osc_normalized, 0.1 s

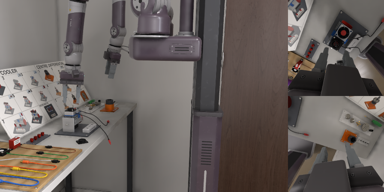R 322 -305 984, 24 -12 -96, 48 -85 22, 52. L 415 -5 904, 9 -5 -99, -95 -31 -7, 42. Base. Camera -41 1166 1159, 12 -97 -19, -99 -12 1

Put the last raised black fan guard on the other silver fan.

[0.000, 0.000, 0.000, 0.000, 0.000, 0.000, -0.11, -0.060, 0.088, 0.010, -0.031, -0.053, 0.086, 0.10, 0.000, 0.000, 0.000]
